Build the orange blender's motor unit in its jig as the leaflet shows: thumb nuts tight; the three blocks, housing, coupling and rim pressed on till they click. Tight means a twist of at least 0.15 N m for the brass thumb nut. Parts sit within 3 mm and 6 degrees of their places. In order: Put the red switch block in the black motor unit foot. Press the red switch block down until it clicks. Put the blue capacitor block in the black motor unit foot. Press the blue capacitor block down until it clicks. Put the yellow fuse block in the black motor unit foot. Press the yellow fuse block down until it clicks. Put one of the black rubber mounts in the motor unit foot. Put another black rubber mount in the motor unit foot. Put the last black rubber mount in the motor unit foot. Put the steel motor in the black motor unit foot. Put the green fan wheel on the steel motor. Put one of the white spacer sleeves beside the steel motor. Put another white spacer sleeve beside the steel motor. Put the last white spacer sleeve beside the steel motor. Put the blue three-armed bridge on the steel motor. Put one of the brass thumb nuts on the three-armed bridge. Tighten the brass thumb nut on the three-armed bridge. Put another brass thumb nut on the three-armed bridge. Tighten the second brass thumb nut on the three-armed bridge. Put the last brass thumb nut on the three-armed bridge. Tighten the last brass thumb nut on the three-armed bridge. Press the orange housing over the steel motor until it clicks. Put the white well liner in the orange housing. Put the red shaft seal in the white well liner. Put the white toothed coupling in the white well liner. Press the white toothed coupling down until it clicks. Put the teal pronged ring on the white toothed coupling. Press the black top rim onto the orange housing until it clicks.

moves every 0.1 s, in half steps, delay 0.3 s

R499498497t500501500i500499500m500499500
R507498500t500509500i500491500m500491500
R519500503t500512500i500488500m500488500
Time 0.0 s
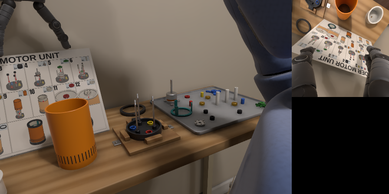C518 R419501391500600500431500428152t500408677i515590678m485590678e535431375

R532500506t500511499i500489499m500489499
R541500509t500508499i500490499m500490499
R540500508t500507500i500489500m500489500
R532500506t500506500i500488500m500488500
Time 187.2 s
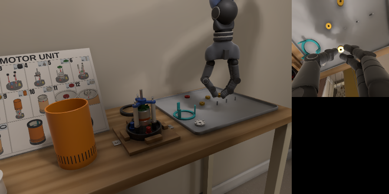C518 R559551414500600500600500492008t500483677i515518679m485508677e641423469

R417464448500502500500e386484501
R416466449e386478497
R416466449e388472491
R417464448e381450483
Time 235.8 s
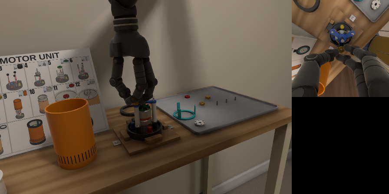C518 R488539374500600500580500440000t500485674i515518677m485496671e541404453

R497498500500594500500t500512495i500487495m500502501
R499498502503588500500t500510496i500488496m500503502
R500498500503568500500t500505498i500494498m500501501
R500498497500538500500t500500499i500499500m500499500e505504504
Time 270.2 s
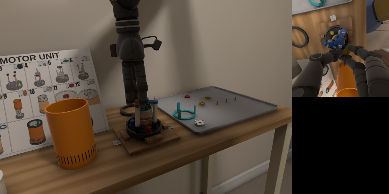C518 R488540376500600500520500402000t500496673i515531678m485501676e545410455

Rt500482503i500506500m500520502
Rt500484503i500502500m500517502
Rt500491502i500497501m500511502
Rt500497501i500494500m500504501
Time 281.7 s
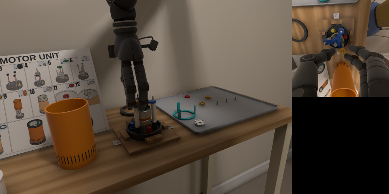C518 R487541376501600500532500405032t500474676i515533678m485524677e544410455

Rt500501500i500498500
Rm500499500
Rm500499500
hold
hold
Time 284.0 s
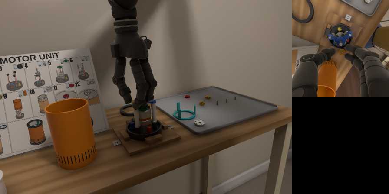C518 R488540376500600500571500430028t500474676i515524678m485524678e543407454

Rt500501500i500497499m500499500
Rt500510497i500490497m500492498
Rt500519493i500484495m500485495
Rt500521490i500481492m500483493
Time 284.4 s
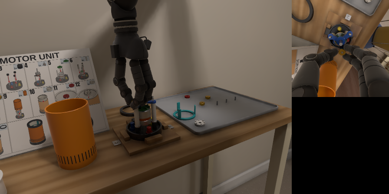C518 R488541376500600500571500430016t500481676i515519678m485518678e543407454

R500498497500502500500t500516493i500484494m500487495
R500496497500514500500t500512495i500488495m500490496
R500496497502528501500
R501496498502532501500i500488496
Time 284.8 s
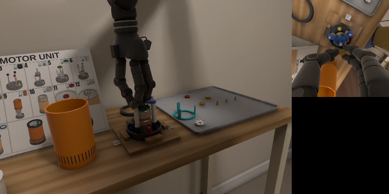C518 R488541376500600500571500430007t500486675i515516678m485514677e543407454

R502496497500532500500t500515493i500487495m500488495e508506503
R502498497500534500500t500518491i500485494m500486494
R502496497500532500500t500520490i500484493m500484493
R501496498500520500500i500485494
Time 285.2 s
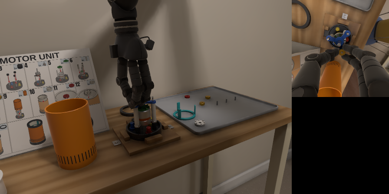C518 R488541376500600500559500419007t500485675i515515677m485514677e544409454

R500498497i500486494m500483493
Rm500482493
hold
Rt500515493i500490496m500486495
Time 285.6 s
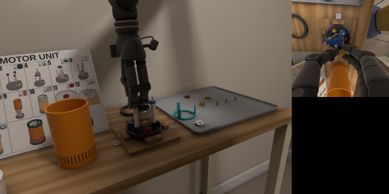C518 R488541376500600500540500408006t500486675i515513677m485515677e545410455

Rt500505498i500497499m500495499
Rt500499500i500501500m500501500
Rt500498500i500502500m500502500
Rt500497500i500503500m500503500
Rt500496500i500504500m500504500
Rt500493500i500508500m500506500
Rt500494501i500508500m500504500
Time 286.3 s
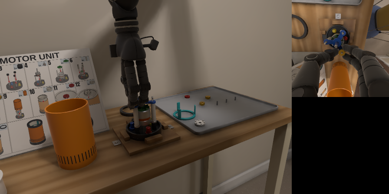C518 R488541376500600500540500408011t500483676i515515678m485517678e545410455

Ri500505500
hold
R501496496500496500500
R501496496500478500500
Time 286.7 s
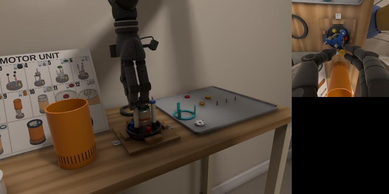C518 R488541376500600500540500408023t500477676i515522678m485523678e545410455

R500498497500458500500e498488499
R498498496500450500500
R496498495500452500500
R499498494500470500500
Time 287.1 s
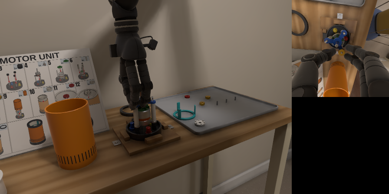C518 R488540376500600500547500412025t500476677i515524678m485523678e545409455

Rt500504500i500497500m500496500
R500498497t500505500i500490500m500495500
Rt500505500m500495500
Rt500505500i500496500m500495500
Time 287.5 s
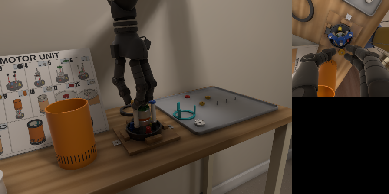C518 R488540376500600500573500431025t500476677i515524678m485523678e543407454

Rt500505500i500501500m500495500
Rt500502499i500498499m500499499
Rt500507496i500492497m500494497
Rt500513494i500487496m500490496
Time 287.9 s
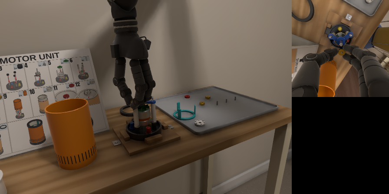C518 R488541376500600500573500431013t500482677i515517678m485517678e543407454

R500498497500502500500t500513494i500487496m500489496
R500496497502516501500t500513495i500488496
R501496498502532501500i500488496
R501498498500538500500
R501496498500540500500m500490497e506506502
R500496497500540500500t500516493i500488495m500488496
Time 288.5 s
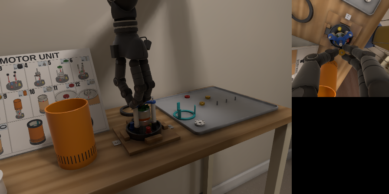C518 R488541376500600500569500427007t500485675i515515678m485514677e543408454

R500498497500536500500t500518492i500486494m500486494
R500498497502522501500t500520491i500485494m500483493
R500498497502508501500i500487494
Rm500481493
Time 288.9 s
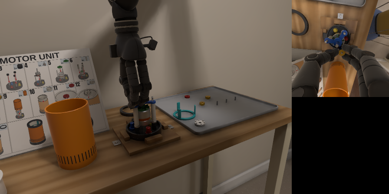C518 R488541376500600500544500410007t500485675i515513677m485515678e544409455

Ri500488495m500482493
Rt500514494i500491497m500486495
Rt500505498i500497499m500495498
Rt500499500i500501500m500501500
R498498496t500498500i500502500m500502500
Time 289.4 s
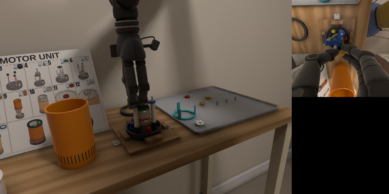C518 R488541376500600500535500406007t500485676i515512677m485517678e545410455

Rt500497500i500503500m500503500
Rt500496500i500504500m500504500
Rt500493500i500509500m500506500
Ri500510500m500504500
Ri500509500
Rt500498501i500503500
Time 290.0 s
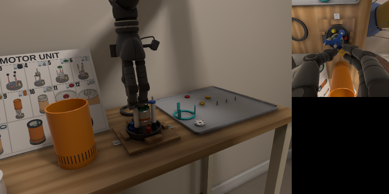C518 R488541376500600500535500406016t500481676i515517678m485521678e545410455

R501498498500496500500
R500498497500474500500i500498500
R499498494501452498500
R499498494501444498500e494486498
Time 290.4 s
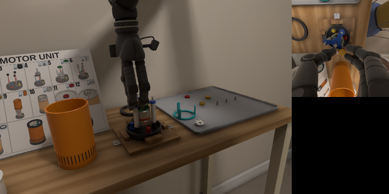C518 R488541376500600500535500406027t500475676i515525678m485524678e545410455

R498496496500446500500t500505500i500497501m500496500
R498496496500466500500t500506500i500490501m500490500
Rt500506500i500490500m500495500
Rt500506500i500494500m500495500
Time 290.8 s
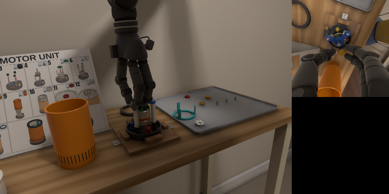C518 R488540376500600500565500424026t500475677i515524678m485524678e543408454

R500498497t500502499i500498499m500498499
Rt500508496i500493497m500493497
Rt500513493i500488494m500488495
Rt500513494
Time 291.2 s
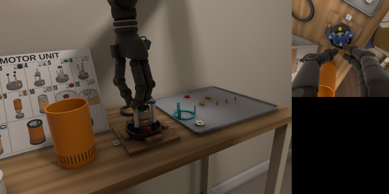C518 R488541376500600500573500431012t500482677i515516679m485517678e543407454

R500496497500502500500t500513494i500488495
R500496497500516500500t500514494i500487495m500489496
R500496497500532500500t500516493i500486494m500487495
R501496498502538501500e511506505
R501496498502540501500t500518492i500485494m500486495
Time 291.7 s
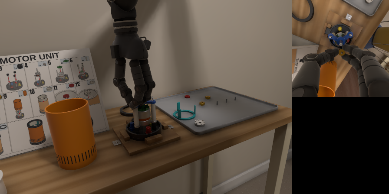C518 R487541376500600500572500431007t500485675i515515677m485514677e543407454

R500494497500540500500t500518491i500485494m500485494
R500496497500536500500t500519491
R500496497500522500500m500484493
R500496497i500487495m500483493
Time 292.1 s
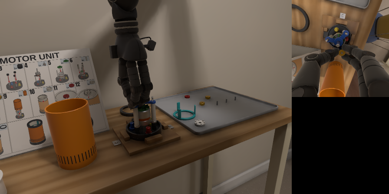C518 R488541376500600500554500416006t500485675i515513677m485514677e544409454

hold
hold
Rt500514494i500491496m500486495
Rt500505498i500497498m500495498
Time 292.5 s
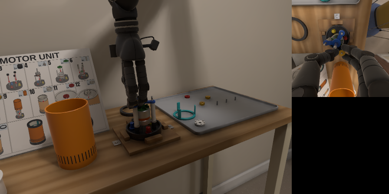C518 R488541376500600500535500407006t500485675i515511677m485515678e545410455

Rt500499500i500501500m500501500
Rt500498500i500502500m500502500
Rt500497500i500502500m500503500
Rt500496500i500503500m500504500
Rt500493501i500509500m500506500
Rt500495501i500510500m500504500
Rt500496501i500509500
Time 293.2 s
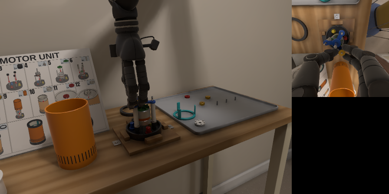C518 R488541376500600500535500406012t500482675i515515678m485518678e545410455

Ri500503500
R501498496500496500500i500499500
R501498496500476500500
R499498494500454500500
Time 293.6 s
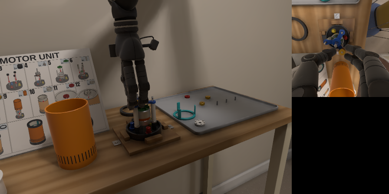C518 R488540376500600500535500406024t500477676i515523678m485523678e545410455

R498498496500444500500
R498498496500446500500t500504500i500497500m500496500e497486498
R500498497500466500500t500505500i500490500m500495500
Rt500505500m500495500
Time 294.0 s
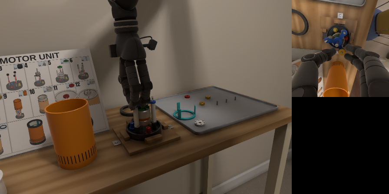C518 R488541376500600500552500415026t500476677i515524678m485523678e544410455

Rt500505500i500496500m500495500
Rt500505500i500502500m500495500
Rt500501499i500498499m500499499
Rt500507497i500492498m500494498
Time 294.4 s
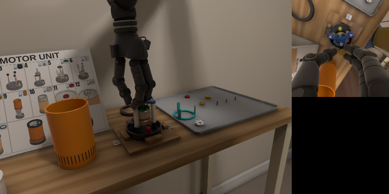C518 R487541376500600500573500431016t500480677i515517678m485519678e543407454

Rt500512494i500487495m500490495
R500498497502502501500t500514494i500487495m500489495
R500498497502516501500i500487495m500489496
R500496497500532500500t500514494i500487495
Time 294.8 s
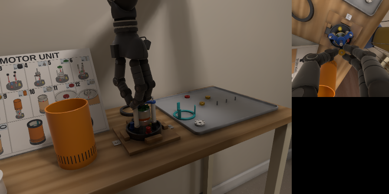C518 R487541376500600500572500431010t500484676i515516678m485516678e543408454

R501496498500538500500t500516493i500485495m500488496
R501496498500538500500t500514494i500487495m500491496
R500496497500540500500t500516493i500487495m500488495
R500496497503538500500t500518491i500486494m500486494
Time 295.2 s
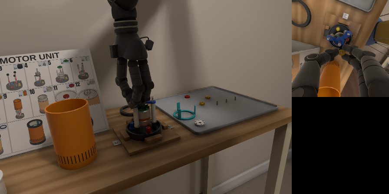C518 R488541376500600500560500420007t500485675i515514677m485514677e544409454

R500496497503524500500t500519491i500485494m500484494
R498498496500508500500m500482493
Ri500487495
Ri500488495
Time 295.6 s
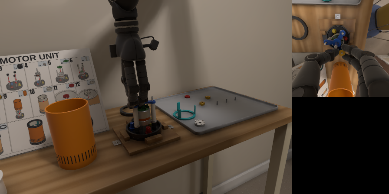C518 R488541376500600500536500407006t500485675i515512677m485516677e545411455

Rt500515493i500491496m500486495
Rt500505498i500497499m500495499
Rt500499500i500501500m500501500
Rt500498500i500502500m500502500
R498498496t500497500i500502500m500503500
Rt500496500i500503500m500504500
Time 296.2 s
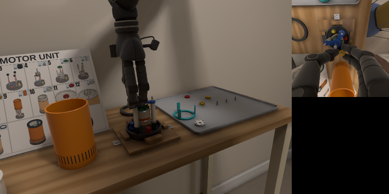C518 R488541376500600500535500406007t500485675i515512677m485517678e545411455

Rt500493501i500510500m500506500
Ri500511500
Ri500510500m500502500
Ri500504500
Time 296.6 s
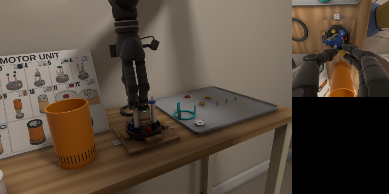C518 R488541376500600500535500406015t500481676i515516678m485521678e545411455

R501498496500496500500t500499500i500499500e503492502
R501498496500474500500
R498496496500452500500t500499500
R498496496500444500500
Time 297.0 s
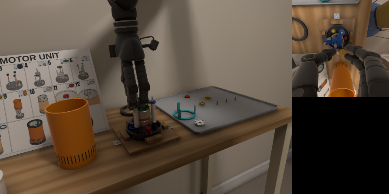C518 R488541376500600500535500406026t500476676i515526678m485524678e545411455

R498498496500446500500t500504500i500497500m500496500
R500498497500466500500t500510500i500490500m500490500
Rt500505498i500497499m500496499
Rt500502500i500499500m500498500
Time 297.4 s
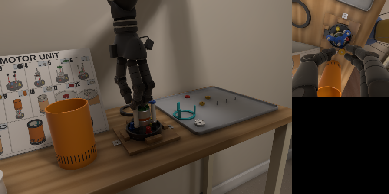C518 R487541376500600500565500424026t500475676i515523678m485524678e544409454

Rt500501500i500499500m500498500
Rt500510497i500492498m500491498
Rt500519492i500485495m500485494
Rt500521490i500483493m500483493
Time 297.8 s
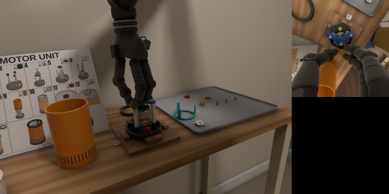C518 R487541376500600500573500431014t500482675i515519677m485518678e544408454

R501498496500502500500t500519491
R501498496500516500500t500519491i500484494
R501496498502532501500i500484494m500488495e504504501
R501496498502538501500
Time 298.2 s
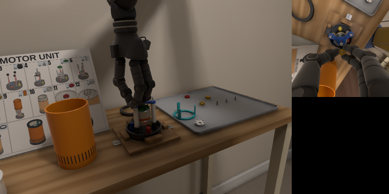C518 R487541376500600500572500431006t500486675i515516677m485513676e544408454

R501498498500538500500
R501498498500540500500
R502498497500538500500
R501498496501524498500
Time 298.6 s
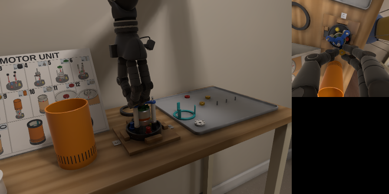C518 R487541376500600500554500416006t500486675i515515677m485513677e544409454

Ri500487495m500485494
hold
hold
Rt500510496i500493497m500492497
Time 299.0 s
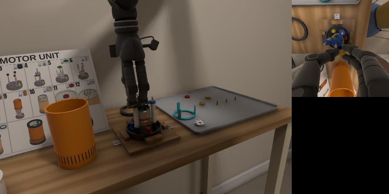C518 R488541376501600500535500406006t500486675i515514677m485514677e545411455

Rt500501500i500499500m500499500
Rt500499500i500501500m500501500
Rt500498500i500503500m500503500
Rt500497500i500504500m500504500
Rt500494500i500506500m500506500
Rt500493500i500506500m500506500
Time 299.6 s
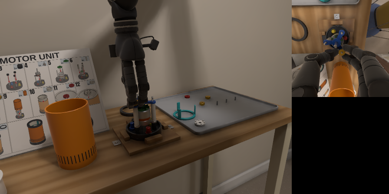C518 R488541376501600500535500406010t500483676i515516677m485516677e545411455

Rm500504501
Rt500497501i500502501m500503501
hold
R500498497500486500500e503494502
